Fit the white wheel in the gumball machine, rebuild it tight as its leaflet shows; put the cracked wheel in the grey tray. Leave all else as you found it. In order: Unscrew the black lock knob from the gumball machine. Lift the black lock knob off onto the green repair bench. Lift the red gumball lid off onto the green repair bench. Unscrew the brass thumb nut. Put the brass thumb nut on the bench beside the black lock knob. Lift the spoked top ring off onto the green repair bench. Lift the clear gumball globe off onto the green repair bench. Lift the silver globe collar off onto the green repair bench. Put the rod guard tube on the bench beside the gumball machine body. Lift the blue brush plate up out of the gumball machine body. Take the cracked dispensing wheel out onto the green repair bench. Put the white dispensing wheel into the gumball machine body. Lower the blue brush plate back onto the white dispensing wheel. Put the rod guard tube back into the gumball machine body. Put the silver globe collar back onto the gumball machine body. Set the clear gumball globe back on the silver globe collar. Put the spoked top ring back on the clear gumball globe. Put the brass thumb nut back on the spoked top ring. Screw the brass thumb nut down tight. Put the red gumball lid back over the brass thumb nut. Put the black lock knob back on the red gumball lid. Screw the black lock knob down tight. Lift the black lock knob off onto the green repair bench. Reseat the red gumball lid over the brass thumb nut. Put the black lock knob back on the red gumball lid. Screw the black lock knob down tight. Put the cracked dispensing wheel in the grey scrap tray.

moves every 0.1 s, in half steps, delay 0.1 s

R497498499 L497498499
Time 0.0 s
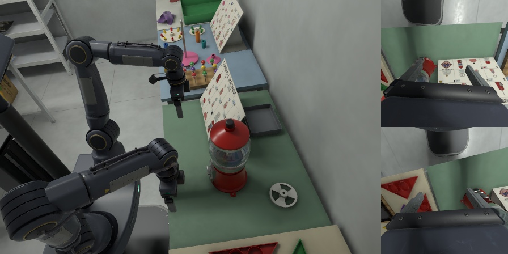C550 R467701347500600500502500600110e410617300 L472686435500600500502500600110e395618443

R497494499 L497494499
R497484499e500484500 L497484499e500484500
R498470501e503468501 L497468499e502468499
R497456499e500458500 L498456501e500458500
R497448499e497458499 L498448501e500458500
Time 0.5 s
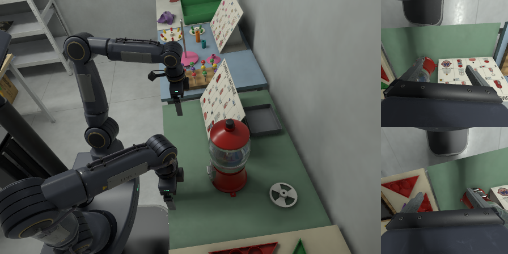C550 R466695347500600500502500600110e409611299 L472680435500600500502500600110e395612443

R499446498e497456499 L499446498e500458500
R497454499e500458500 L497454499e502458499
R497460499e503460501 L497462499e502460499
R498458501e500458500 L497458499e500458500
R500458500e500458500 L497456499e500458500
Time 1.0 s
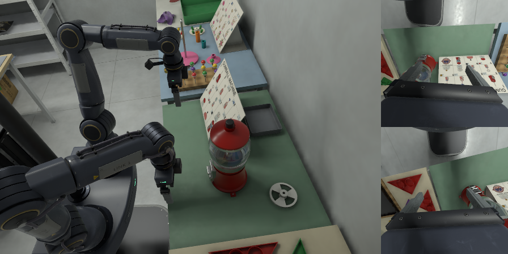C550 R466682347500600500502500600110e409599299 L472668435500600500502500600110e395601443

R497460499e503460501 L497460499e500460500
R497458499e500458500 L497458499e500458500
R497462499e503458501 L497462499e502458499
R497474499e505462503 L497472499e503460501
R497488499
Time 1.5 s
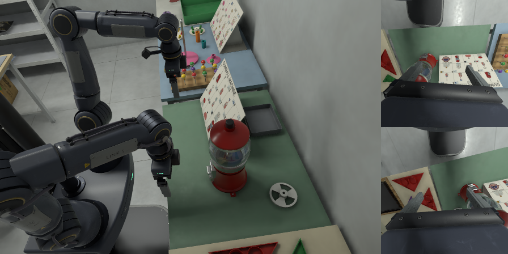C550 R466673347500600500502500600110e409589299 L472658435499600500503500600110e395590443

hold
hold
hold
hold
hold
B503503509
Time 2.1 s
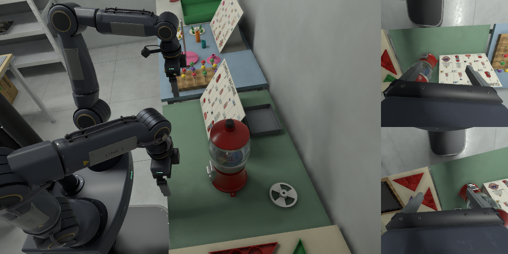C550 R466672347500600500502500600110e410588299 L472658435500600500502500600110e395589443

B507509525
B512516541
B515522554
B517524561
B517524563
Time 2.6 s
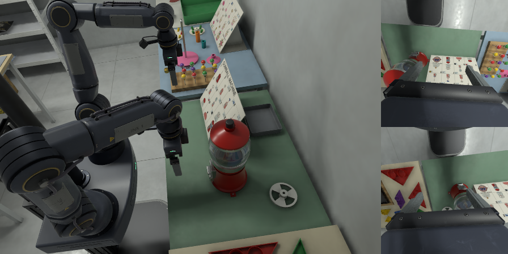C550 R475672371500600500486500599110e426588315 L466658459499600500487500599110e389589454

B516522557
B513518546
B508511529
R498498494 L498496494
hold
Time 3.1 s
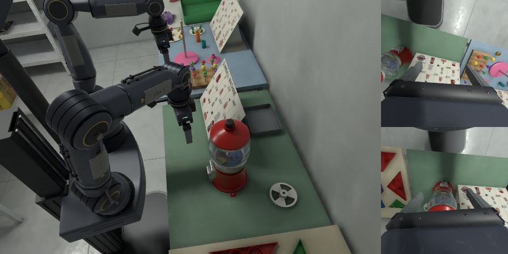C550 R478672393500600500472500596110e438588330 L457658479500600500473500596110e381589463

hold
hold
hold
hold
hold
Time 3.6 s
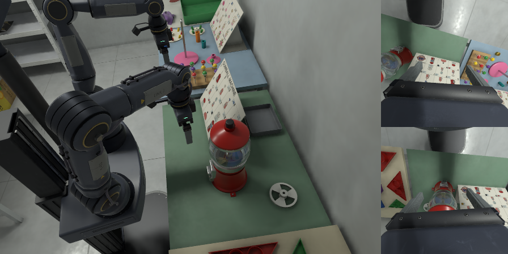C550 R478672392500600500473500596110e438588330 L458658479499600500473500596110e382589463

R515494499500516500460 L511502488500502500500
R532486502500536500460 L525506479
R548482505500554500460 L546510468500504500500
R557478507500566500460 L560514457500508500500
R557478507500572500460 L565516449499508498500
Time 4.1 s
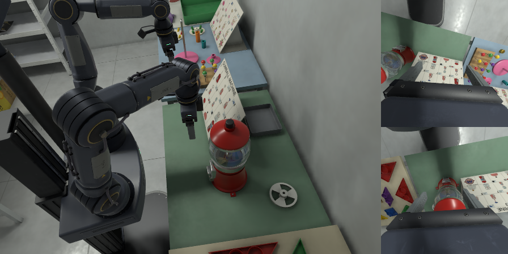C550 R488669393499600500509500600076e441589335 L467660473499600500476500597110e390590465

R554478505499576498470 L567516448501508497500
R547480503499574498500 L556512459501506497500
R544482505502572499500 L542510467500504500500
R540484506502574499500 L526506477500504500500
R537486505499574498500 L515502487
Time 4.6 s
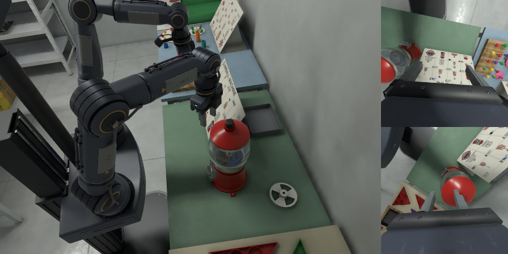C550 R500664395500600500566500575046e444590341 L481664463499600500481499598110e402591465

R533488504499574498500 L506500494
R533488504500574500500
R530488503500574500500
R528490501500574500500 L497498499
R523490501500574500500
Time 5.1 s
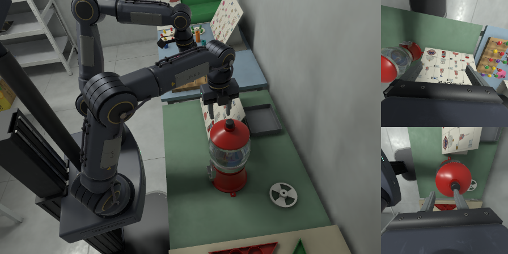C550 R511661396499600500600501507046e448593350 L482664462500600500482499598110e405592464

R521492501499574498500
R521492501499574498500
R520494502502572499500
R517500501502564499500
R513508500500552500500
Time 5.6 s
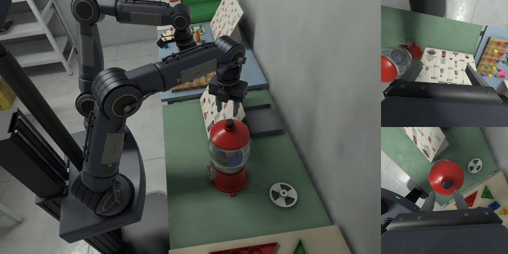C550 R516660397500600500585500448046e449594356 L482664462500600500482500598110e404592464

R508518499500534500500
R504522499499518498500
R499514498
hold
R497500499
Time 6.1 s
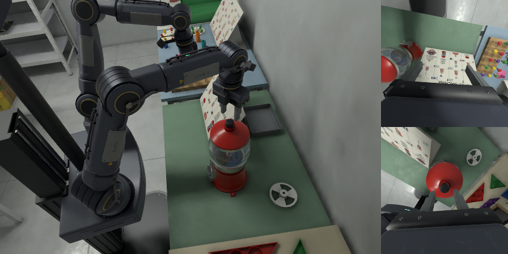C550 R518664397500600500571500430046e450596359 L482664462500600500482500598110e404592464

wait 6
R497496497 L497498497
hold
hold
L497498499
hold
R497502499
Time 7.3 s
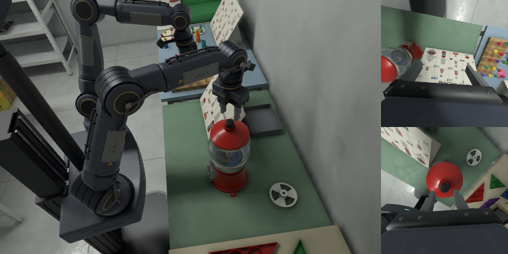C550 R518664397500600500572500430046e450595358 L482664462500600500482500598110e404592464

R497518499500504500500 L497498499
R497536497500508500500
R497542497500508500500
R497540499500506500500
R497532499
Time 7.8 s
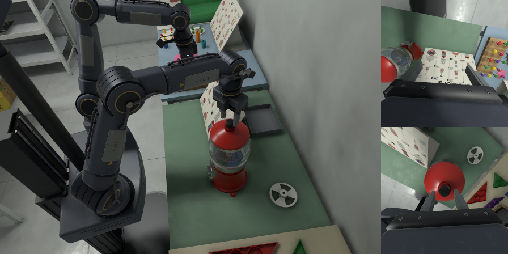C550 R518672397500600500568500427046e450596360 L482664462500600500482500598110e404592464

R497524499
hold
R497502499
hold
R499498496500500500460
R499498496500500500460
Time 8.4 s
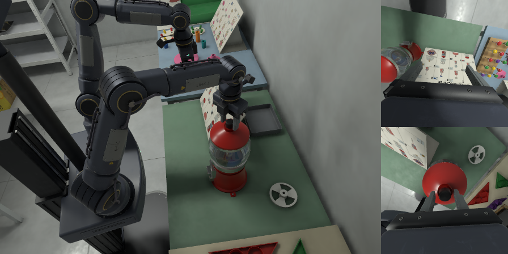C550 R518675397500600500568500427046e451597360 L482664462500600500482500598110e404592464

R497498499500500500460
hold
R497498499500500500468
hold
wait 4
R497498499500454500500
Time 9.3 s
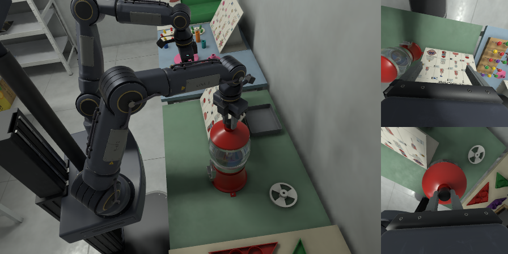C550 R518675397500600500568500426029e451597360 L482664462500600500482500598110e404592464

R497498499500408500500
R497498499501390502500
R497498499501390502500
R497498499503390501500
R496498499501388502500
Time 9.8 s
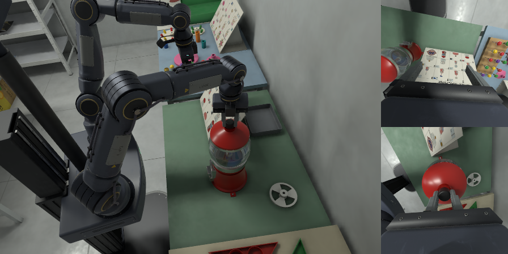C550 R518675397500600500599500513029e455597354 L482664462500600500482500598110e404592464

R496498499501392502500
R496496499501390502500
R496496499501390502500
R496496499501392502500
R496496499500388500500
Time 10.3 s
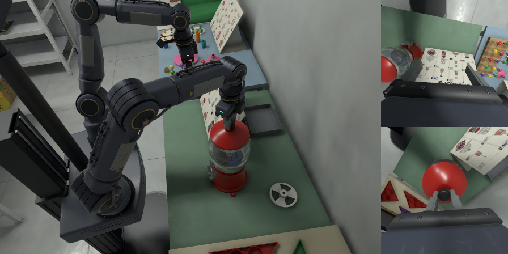C550 R518675397500600500540500592029e458598348 L482664462500600500482500598110e404592464

R494496500500390500500
R493496498501390502500
R495496497501390502500
R495496497498392501500
R495496497498390501500
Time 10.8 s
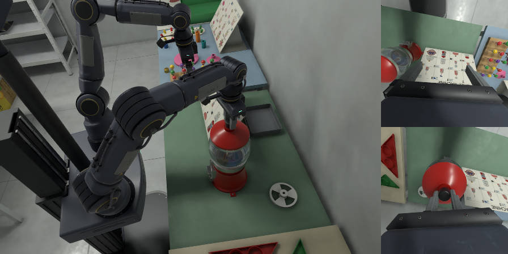C550 R518675397500600500441500581029e462600344 L482664462500600500482500598110e404592464

R495494497500392500500
R495494497500390500500
R494494496500388500500
R496494495500388500500
R496494495500392500500e520516483
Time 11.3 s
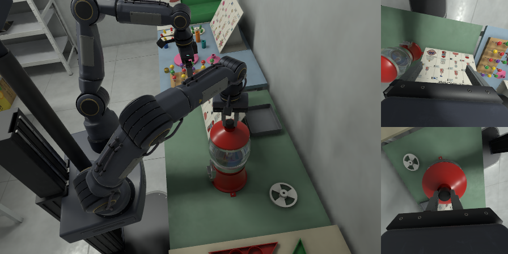C550 R518675398500600500400500491029e466603339 L482664462500600500482500598110e404592464

R497494497500392500500
R497494497500390500500
R497494497500390500500
R497492497500390500500
R499492496500388500500
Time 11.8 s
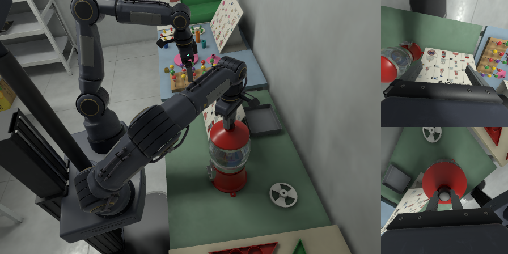C550 R518675397500600500455500411029e470607335 L482664462500600500482500598110e404592464

R499492496500388500500
R499492496500390500500
R499492498500390500500
R497492499502398499500
R497492499502434499500
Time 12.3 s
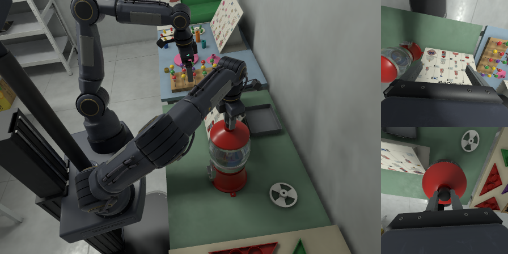C550 R518675397500600500545500411029e473610333 L482664462500600500482500598110e404592464

hold
hold
R497492499500500500500
hold
hold
R497498499
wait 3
R497496499500500500512
R498492501500510500500
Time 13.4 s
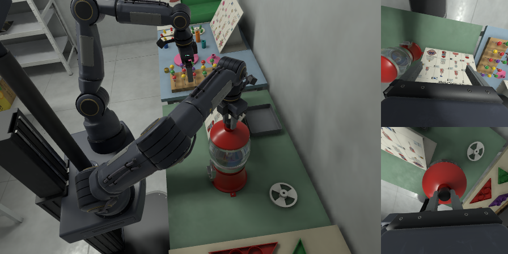C550 R518675397500600500561500421029e474611332 L482664462500600500482500598110e404592464

R498492501500548500500 L497498499
R497496499500588500500
R497500499500606500500
R497500499500612500500
R497500499500612500500
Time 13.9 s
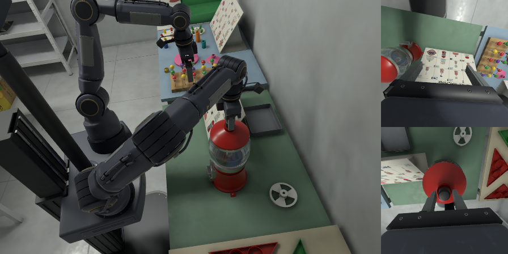C550 R518674397500600500490500401041e471607335 L482664462500600500482500598110e404592464

R497498499500612500500
R497500499500610500500
R497500499500612500500
R497498499500610500500
R499498498500612500500
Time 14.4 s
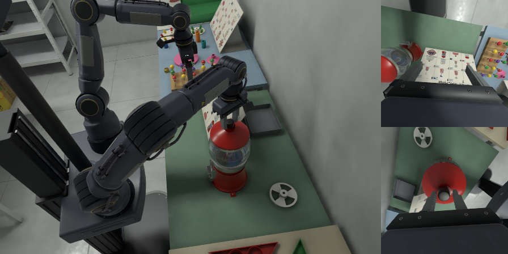C550 R518675397500600500409500459041e467604338 L482664462500600500482499598110e404592464

R497498499498612501500
R497498499498612501500
R498500501500612500500
R499500498500614500500
R497498499500612500500
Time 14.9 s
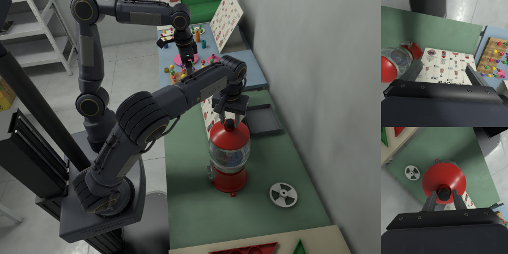C550 R518675397500600500413500549041e464601342 L482664462500600500482500598110e404592464

R497498499500612500500
R497500499500612500500
R497500499500610500500
R497498499500608500500e492496515
R497498499500612500500
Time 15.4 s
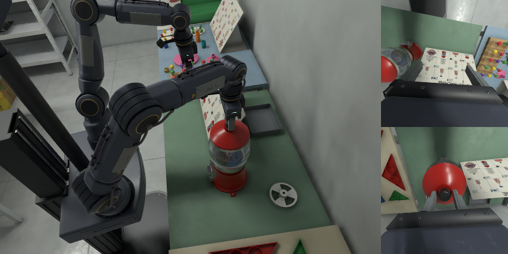C550 R518675397500600500509500600041e459599347 L482664462500600500482500598110e404592464

R497498499500614500500
R497500499500612500500
R499500498500612500500
R499500498500612500500
R497498499500612500500
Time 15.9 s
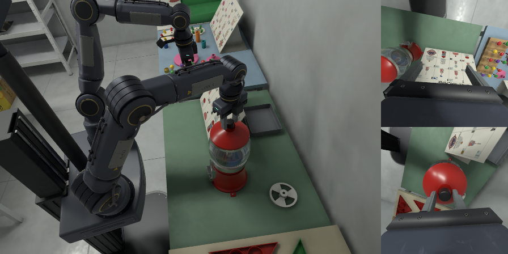C550 R518675397500600500586500551041e456597352 L482664462500600500482500598110e404592464

R497498499500610500500
R497498499500612500500
R497500499500604500478
R497500499500566500500
R499498498500512500500
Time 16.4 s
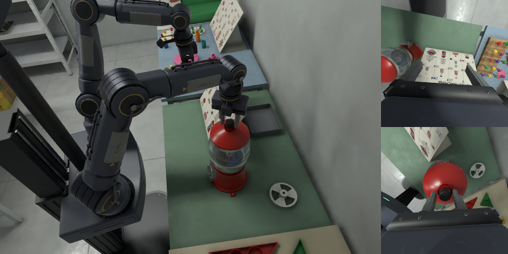C550 R517675397500600501589501454035e452597359 L482664462500600500482500598110e404592464

R499498498500456500500
R496498499500412500500
R496498499500390500500
R496496499500386500500
R496496499500386500500
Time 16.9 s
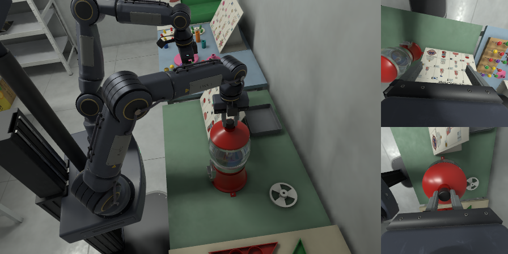C550 R518675397500600500596500527029e455597354 L482664462500600500482500598110e404592464

R496496499500388500500
R496496499500386500500
R496496499502388499500
R496496499502388499500
R496496499500386500500
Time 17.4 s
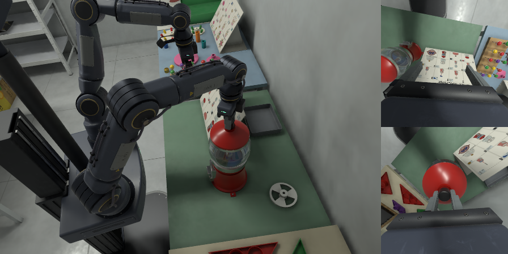C550 R518675397500600500525500597029e458598349 L482664462500600500482500598110e404592464

R496496499500390500500
R496496499501388502500
R496494499501386502500
R496494499500386500500
R496494499500386500500
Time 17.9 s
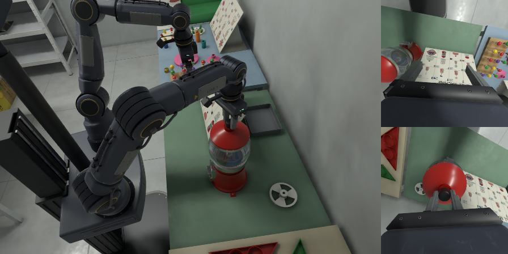C550 R518675397500600500437500577029e461600345 L482664462500600500482500598110e404592464

R496494499500388500500
R496494499500390500500
R495494497500388500500
R495494497500388500500e521516480
R496494499500386500500
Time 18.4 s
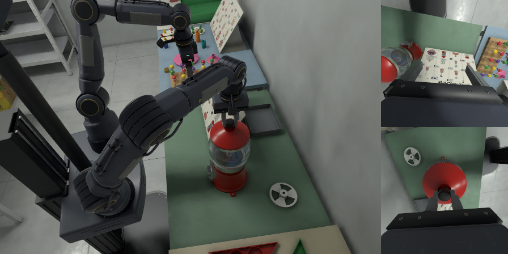C550 R518675397500600500403500474029e466603339 L482664462500600500482500598110e404592464

R497494499501386502500
R497492499501388502500
R497492499500390500500
R497492499500388500500
R497492499500388500500
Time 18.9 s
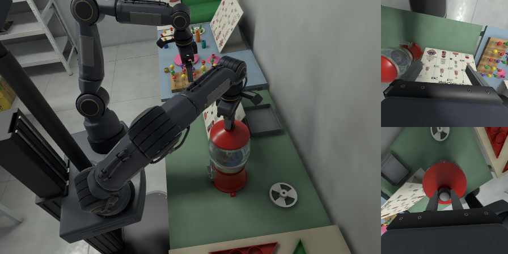C550 R518675397500600500474500403029e470607335 L482664462500600500482500598110e404592464

R497492499500388500500
R497492499500388500500
R497492499500398500500
R497492499500434500500
R497492499500474500500
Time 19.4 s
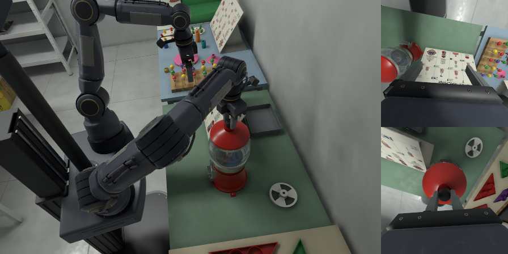C550 R518675397500600500558500418029e473610332 L482664462500600500482500598110e404592464

hold
hold
R497498499
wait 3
R497496499500502500511
R497492499500510500500
R497492499500548500500
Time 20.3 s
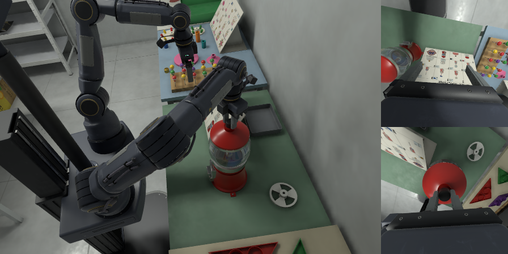C550 R518675397500600500559500419030e474610332 L482664462500600500482500598110e404592464

R497492499500588500500
R497500499500608500500
R497500499500612500500
R497500499500610500500
R497500499500610500500
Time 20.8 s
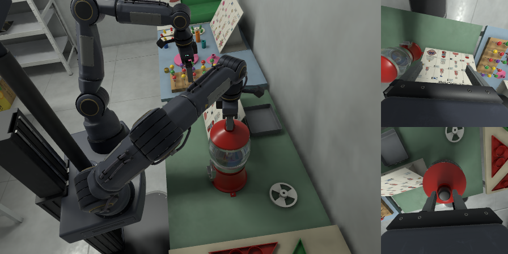C550 R518674397500600500479500402040e471607335 L482664462500600500482500598110e404592464

R497500499500612500500
R497498499500610500500
R497498499500612500500
R497498499500612500500
R497500499500612500500
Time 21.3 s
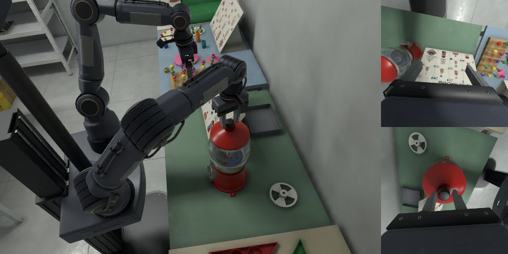C550 R518674397500600500402500478040e466603339 L482664462500600500482500598110e404592464

R497500499500612500500
R497498499500612500500
R497498499500612500500
R499498498500612500500
R499498498500610500500
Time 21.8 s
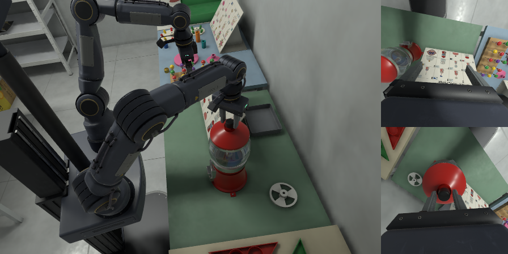C550 R518674397500600500433500574040e462600344 L482664462500600500482500598110e404592464

R497498499500612500500
R497500499500610500500
R497500499500610500500
R497500499500612500500
R497498499500610500500
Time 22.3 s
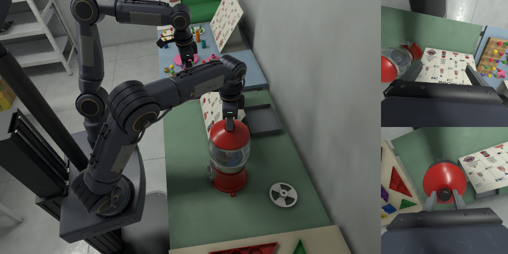C550 R518674397500600500520500598040e458598348 L482664462500600500482500598110e404592464

R497498499500614500500e493498517
R499500498500612500500
R499500498500610500500
R497498499500610500500
R497498499500612500500
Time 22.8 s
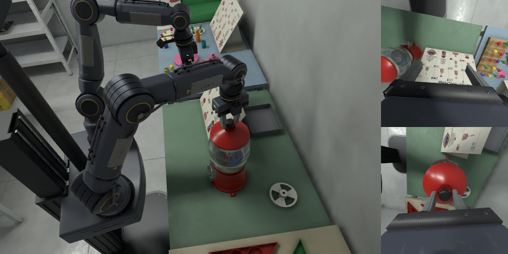C550 R518675397500600500595500533040e455597353 L482664462500600500482500598110e404592464

R497500499500614500500
R497500499499604498479
R497498499499562498500
R497498499500512500500
R499498498500456500500
